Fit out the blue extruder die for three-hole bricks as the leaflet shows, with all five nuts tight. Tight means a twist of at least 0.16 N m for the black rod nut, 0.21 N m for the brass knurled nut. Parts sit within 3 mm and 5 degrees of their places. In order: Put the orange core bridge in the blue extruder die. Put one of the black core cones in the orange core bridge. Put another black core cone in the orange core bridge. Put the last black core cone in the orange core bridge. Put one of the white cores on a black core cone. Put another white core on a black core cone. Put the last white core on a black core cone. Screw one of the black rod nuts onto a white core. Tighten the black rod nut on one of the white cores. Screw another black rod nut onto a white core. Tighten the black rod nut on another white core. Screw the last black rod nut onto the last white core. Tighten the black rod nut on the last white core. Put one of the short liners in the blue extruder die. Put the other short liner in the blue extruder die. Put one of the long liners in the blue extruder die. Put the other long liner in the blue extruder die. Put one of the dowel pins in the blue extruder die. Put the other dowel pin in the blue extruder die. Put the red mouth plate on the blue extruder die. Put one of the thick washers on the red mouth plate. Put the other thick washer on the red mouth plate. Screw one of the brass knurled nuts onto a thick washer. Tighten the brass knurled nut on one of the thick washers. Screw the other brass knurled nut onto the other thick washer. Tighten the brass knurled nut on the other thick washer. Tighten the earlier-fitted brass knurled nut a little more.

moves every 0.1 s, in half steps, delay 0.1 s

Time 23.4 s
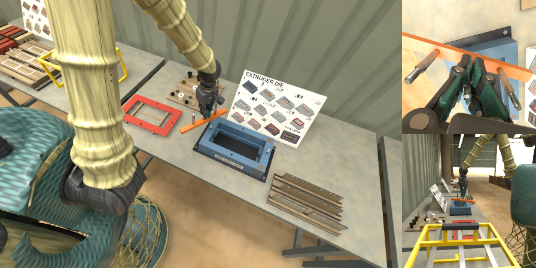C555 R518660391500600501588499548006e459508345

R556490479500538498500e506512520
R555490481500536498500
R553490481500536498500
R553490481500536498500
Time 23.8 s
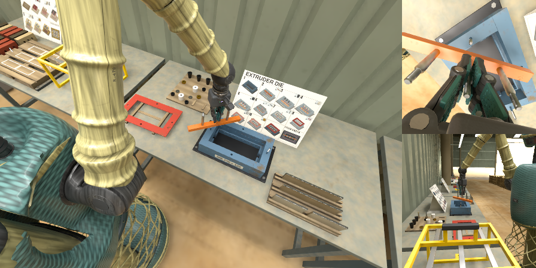C555 R531660387501600501598499521006e462510349

R554492479500536498500
R554490479500538498500e509516526
R554490479498538498500
R555490481498536498500
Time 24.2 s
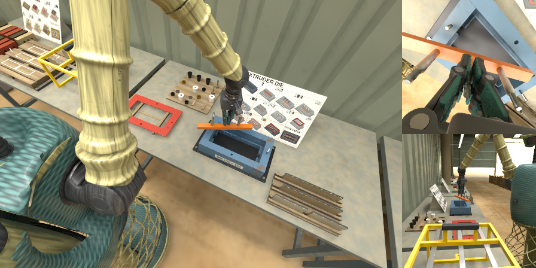C555 R543659383501600500600499493006e466514354

R555492481498536498500
R554492479500536498500
R547494481500532498500
R538494484498528498500e515520526
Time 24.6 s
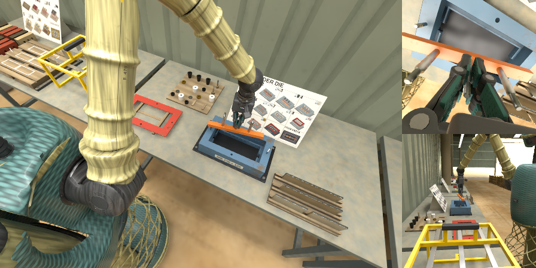C555 R555659378502600500594498467006e471517359

R525496489498518498500e508516522
R509496496500508498500e504510511
R500496498e501504504
hold
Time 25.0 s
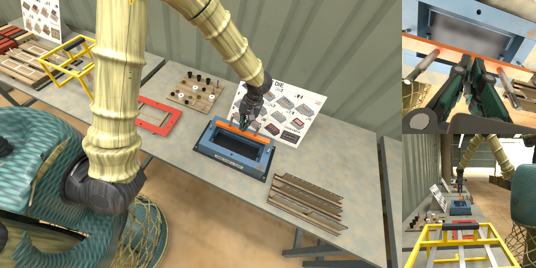C555 R560660377503600499590497456006e472519362

hold
hold
hold
R496490499
R494488499
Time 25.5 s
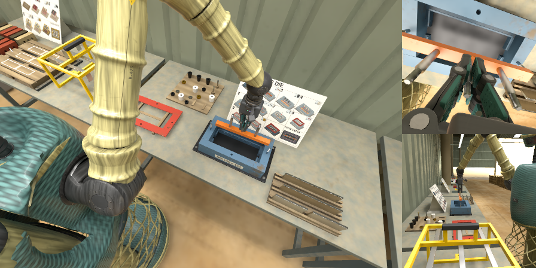C555 R560661377503600499590497456006e472519362

hold
hold
hold
R507498497
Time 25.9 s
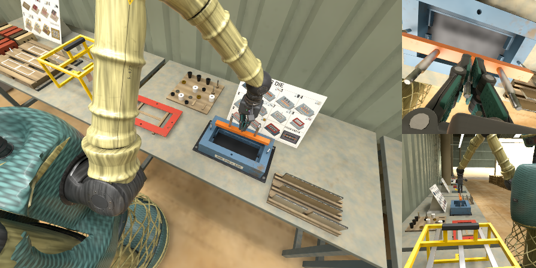C555 R560660377503600499590497456006e472519362

R516508493500502500500
R526520491500504500500
R535526491500504500500
R532530493500504500500
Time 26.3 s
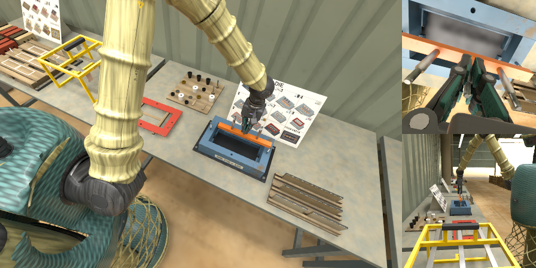C555 R565665375503600499589497454006e480522363

R524532493
R511530496
R505530497
R503524497
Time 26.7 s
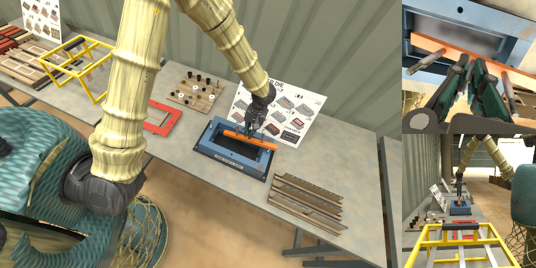C555 R568672375505600498588495453013e486525365

R503518497
R500510498e519506496
R500508498
R501508496
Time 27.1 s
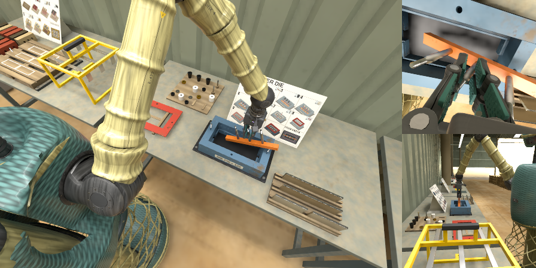C555 R568676375505600498588495453016e487527367

R501508496
R498506498
R496504499
R498502500503502507500
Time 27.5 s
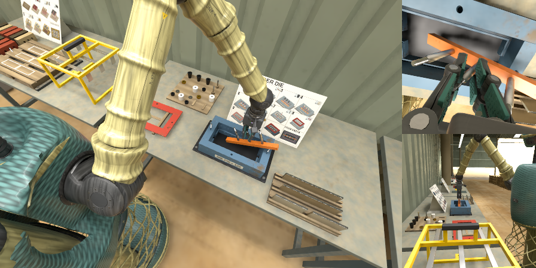C555 R568677375505600498588495453017e488527367

R498502498504502509500
R500504498504500509500
R503508497505500507500
R505516497505500507500
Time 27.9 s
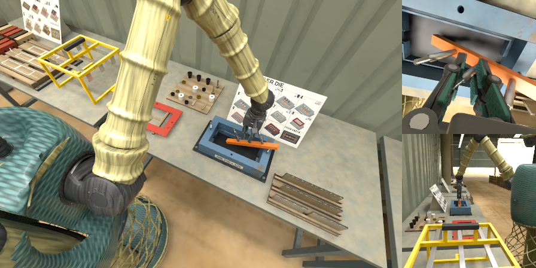C555 R568678375502600498588498453019e490527366

R505524495
R507536495
R507552495
R507564497
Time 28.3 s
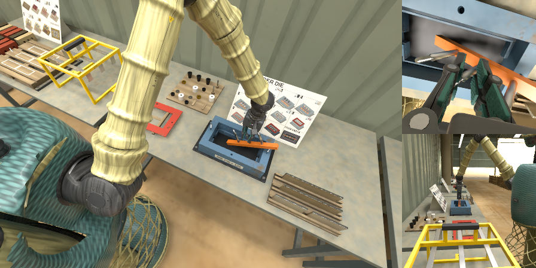C555 R568679375502600500588498453021e493528365

R507504504500500500500
hold
R506504501
hold
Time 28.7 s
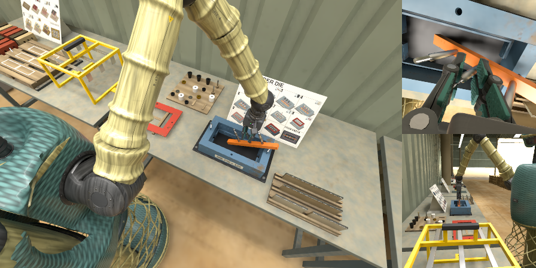C555 R568679375503600498588497452021e491528366

hold
R505490497
R505474497
R503460497
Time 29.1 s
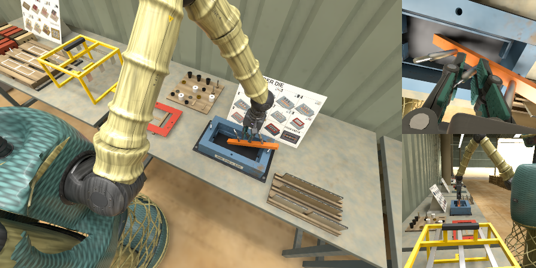C555 R569678375502600499588497452019e490527365

R501452496
R501450496
R500452500e479484492
R500452500e479486493
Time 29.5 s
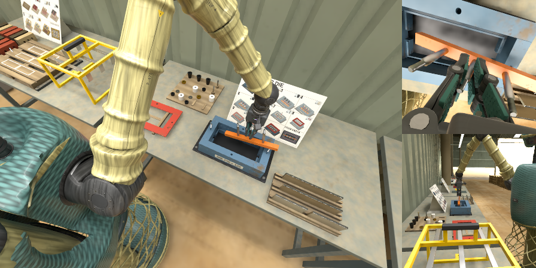C555 R569668375503600499588497452009e485523363

R498452500
R498462498502500502500
R499472496
R501482496
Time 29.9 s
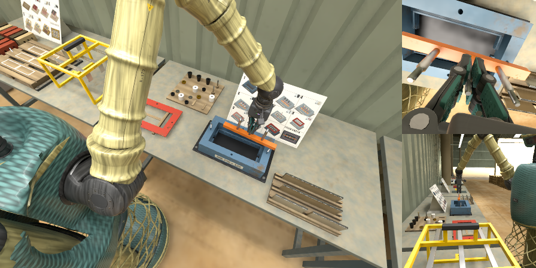C555 R570662374501600499588498452006e482521361

R501490496502498502500
hold
R498490498500500500500
hold
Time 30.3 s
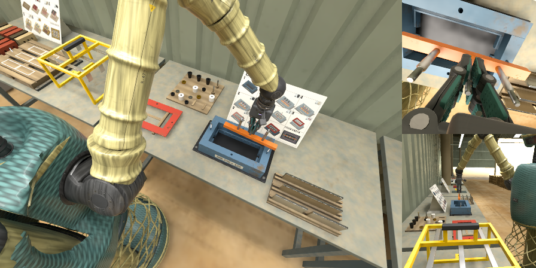C555 R570662374500600500588500453006e483521360

hold
hold
hold
hold
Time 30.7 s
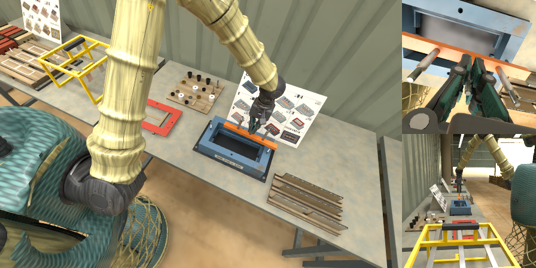C555 R570661374501600500588499453006e483521360

R498492500
R498492500
hold
hold
R498482500
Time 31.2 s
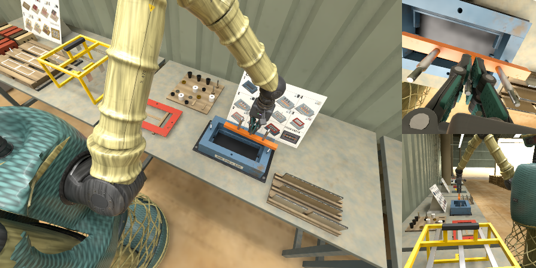C555 R570662374500600500588499453006e483521360

R496472499
R489470502
R479476504500498498500
R466484507498496498500
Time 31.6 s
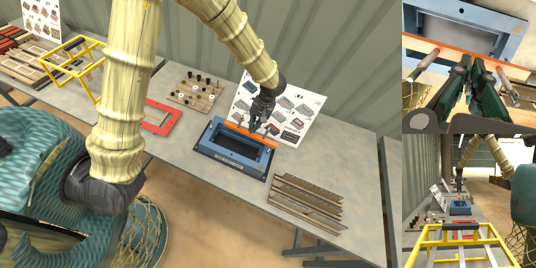C555 R568658374501600500589499453006e479519360

R455490511497494495500
R455496511e459498512
R466496507498496498500e469500510
R481498502e487502505
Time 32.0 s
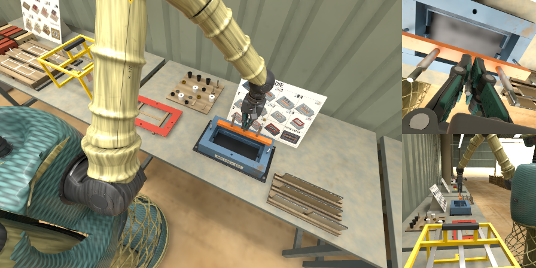C555 R560658376503600498590496456006e472518361

R492498500e496502501
Re498502500
hold
hold
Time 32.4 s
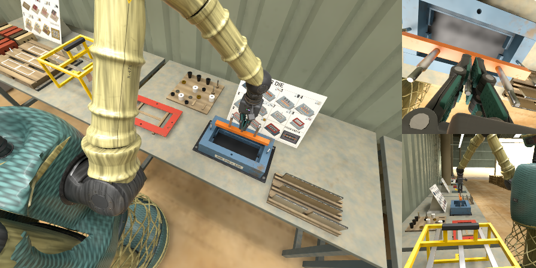C555 R559659377503600498590496457006e471518362

hold
R498504500
R498520500
R498534500
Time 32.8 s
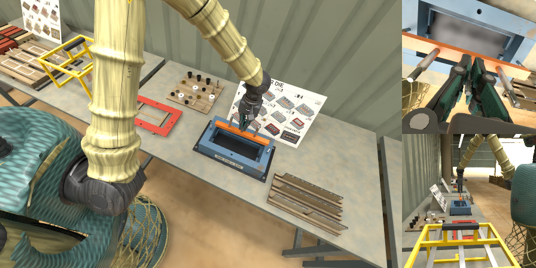C555 R559662377504600498590496457006e473519362

R498540500498500498500
R498538500
R496528499
R498516500
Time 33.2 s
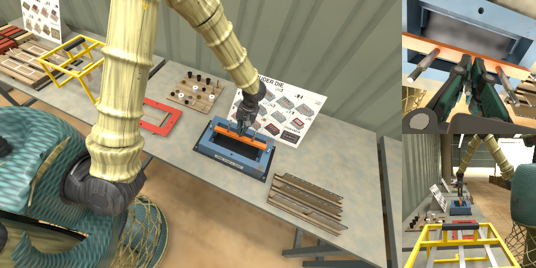C555 R559671377505600497590495457006e478522365

R497508497
R498502500
R496500499
R498500500e505508503
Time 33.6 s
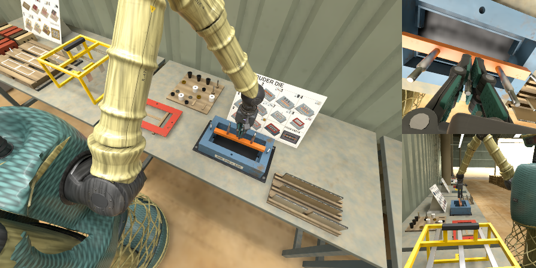C555 R559675377504600497590495457006e481523366

R498500500e503506505
R494498501e499504504
R489494502e493502503
R491492502502500500500e498502498
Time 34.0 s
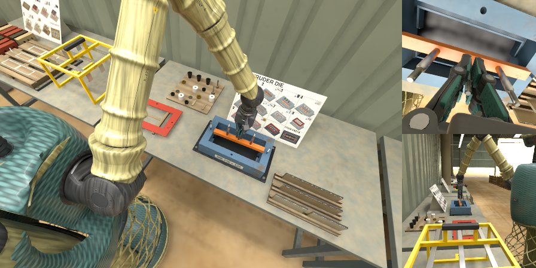C555 R559676377504600497590495457006e482524367

R498494500502500502500
R500498498503502505500
R500502498503500505500
R500506498502500502500
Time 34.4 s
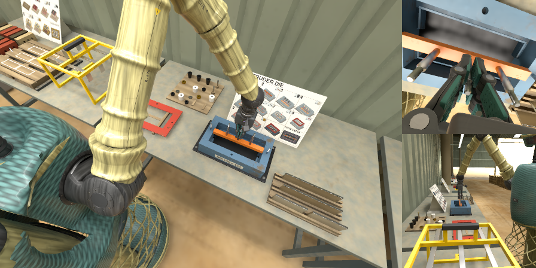C555 R559678377502600499590498457006e485524365

R500514498
R500524498
R500530500
R498528500
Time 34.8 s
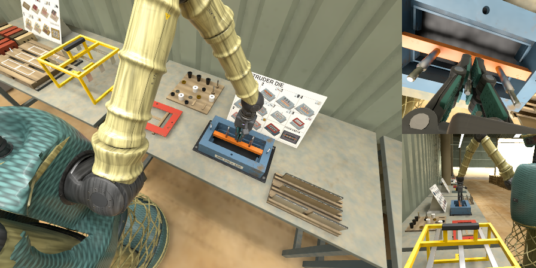C555 R559684377501600499590498457006e491527366

R498520500
R497514497
R496510499
R496512499
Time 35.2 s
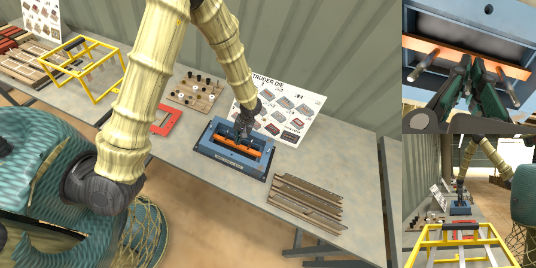C555 R559690376501600499590498457006e495530367

R498512500
R500510500
R498504500
hold
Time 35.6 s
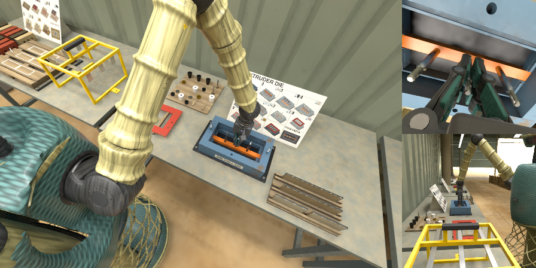C555 R560694377501600499590498456006e498532367

hold
R498502500500500500520
hold
hold
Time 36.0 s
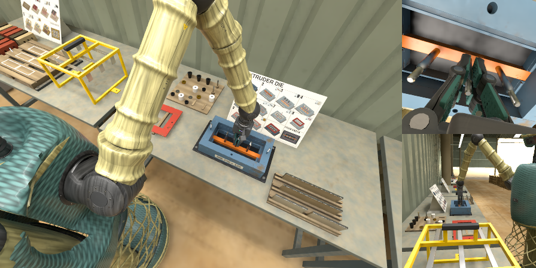C555 R559694376502600499590498457023e498532367

hold
R498490500
R498474500e478488499
R498448500e460476494
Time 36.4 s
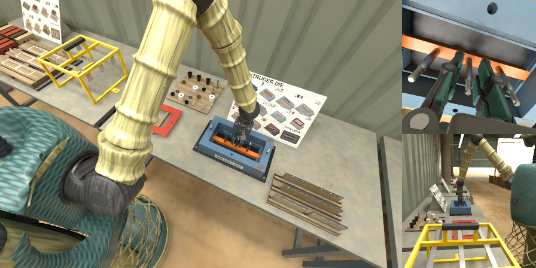C555 R559692377501600499590498457026e496531367

R498420500e442464486
R494406507502500502500e430462485
R490408520e424468492
R480432547500500502504
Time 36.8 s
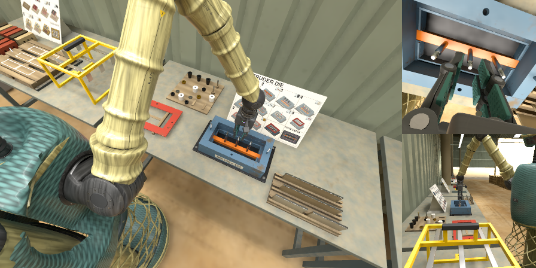C555 R558674378501600500590499456026e482523364

R467466577
R457494595498500500506
R456506603
R454510603500500500503e452530551
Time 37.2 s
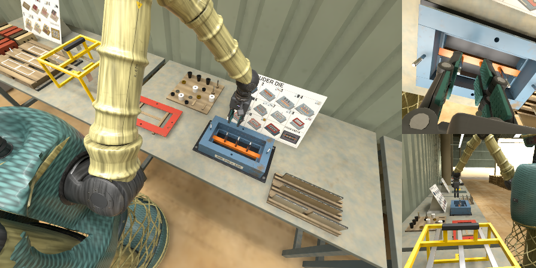C555 R550670397501600499590499456032e470526372

R454512603e455532548
R456514603502500500503e460532545
R456516603e462534545
R456518601502500500503e464536544
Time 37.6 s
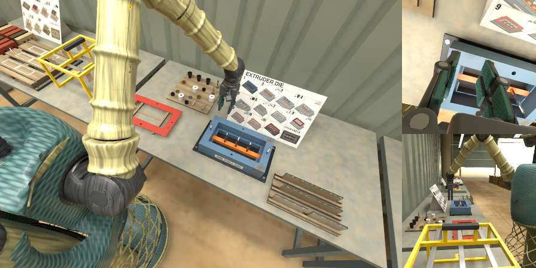C555 R541673419501600499590499456038e460533383

R454522601e469540542
R458526602e472544543
R462530602e478548544
R470530604502500500504e485552544
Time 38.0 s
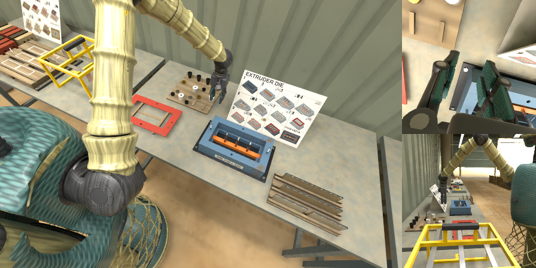C555 R532678441501600499590499456041e453543393

R477526608e491556543
R483520609e497558542
R489514610e502558541
R493512609502500500504e508560539
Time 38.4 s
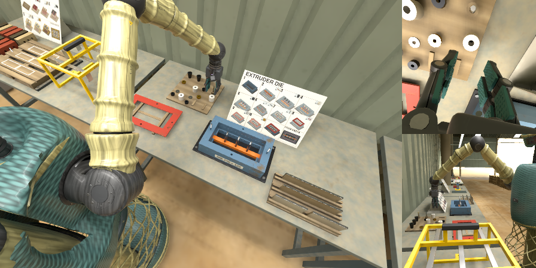C555 R528683462501600499590499456045e451553400

R493514611e513564537
R493514611e517566536
R495512611e521570535
R495510599502500498503
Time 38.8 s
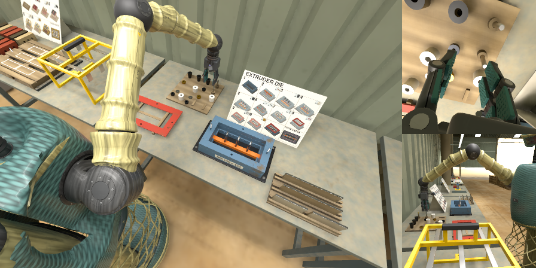C555 R526686489500600499590499456049e454571411

R497510583
R499506561
R500502539502500500500
R500500520
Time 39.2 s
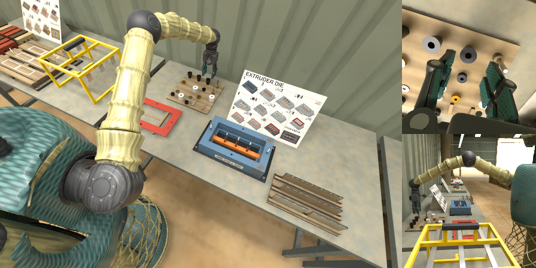C555 R525687502501600499590499456052e457580415

hold
R502498502
hold
hold
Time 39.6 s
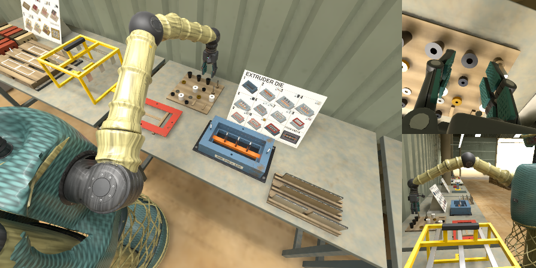C555 R525687504500600500590499456052e459582415

hold
hold
hold
R502500500
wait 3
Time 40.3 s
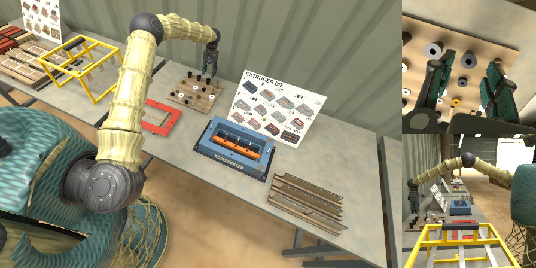C555 R526688504500600500590499456052e459582415

R498508498
R497520495
R497536495
R498546498
R500544498e498524508
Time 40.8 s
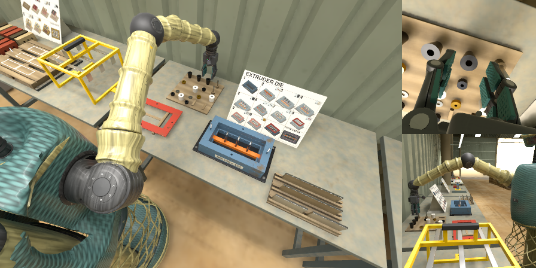C555 R525693503500600500590499456052e460585416

R500532500
R498518500
R498510500
hold
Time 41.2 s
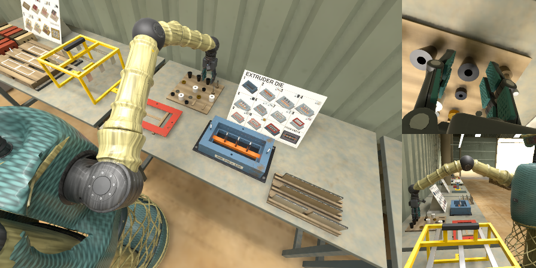C555 R525699503500600500590499456052e460588417

hold
R500498500500500500460
R500498498500500500460
R500500498500500500460
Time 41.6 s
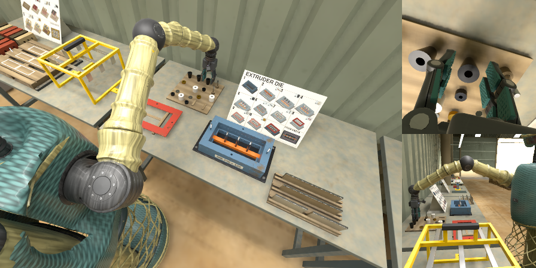C555 R525700503500600500590499456038e460588417

R498500500500500500472
hold
hold
R500500500
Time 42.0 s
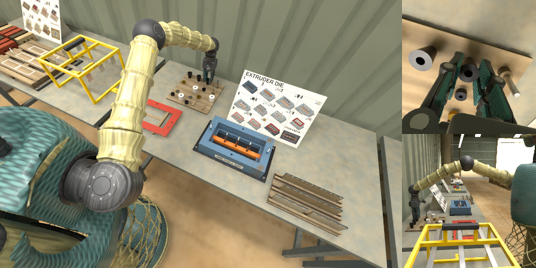C555 R525700503500600500590499456027e460588417

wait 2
R500488500
R500478500
R498466500
R498458498
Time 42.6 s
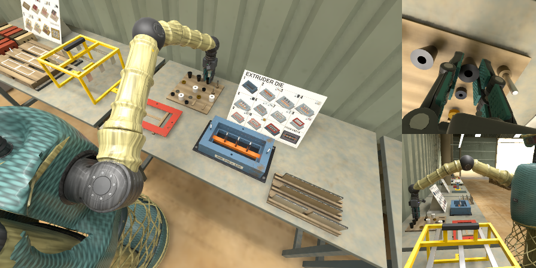C555 R525697503500600500590500456027e459586417

R500438498
R501418494e487458485
R504410472
R509416447
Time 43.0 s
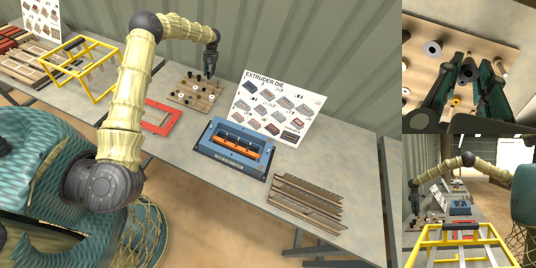C555 R526683502500600500590500456027e457576413

R515438421
R519466402e479428463
R521484392e483434464
R521486390e489438463
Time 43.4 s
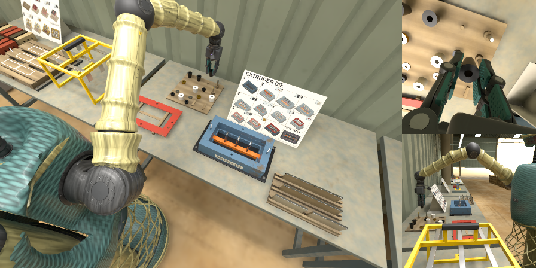C555 R529672484500600501590500456027e453560405

R521488390e496442462
R521488392e498446461
R523488392e502448460
R523488390e506450460
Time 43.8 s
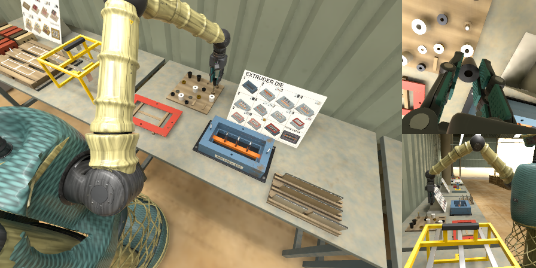C555 R534669461500600500590500456027e453547396

R521490390e509450459
R521490392e511452459
R520492394e513458460
R521494402e516464463
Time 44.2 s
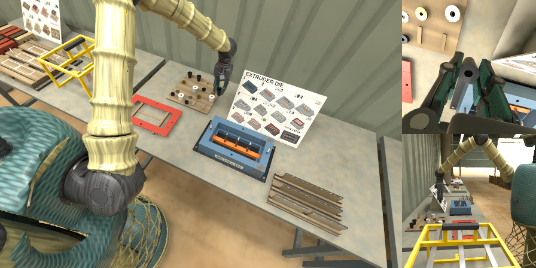C555 R539667438500600500590500456027e456536387

R517500420e516474471
R516506436e519482479
R526506436e526484481
R538502426500500500500e538482475
